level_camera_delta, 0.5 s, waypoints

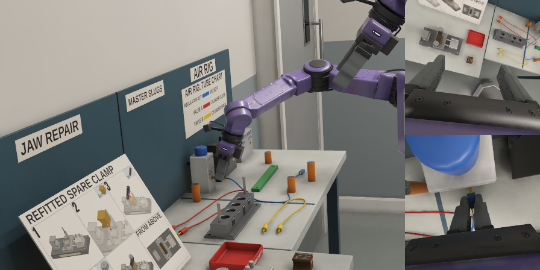R 8 599 1929, -32 94 12, 35 0 94, 12. L 265 199 1250, -57 79 23, 27 -9 96, 94. Base. Camera 653, -2 23 97, 100 8 0

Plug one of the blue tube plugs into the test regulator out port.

R477500512501500502488 L506499498500500500500 B500500500
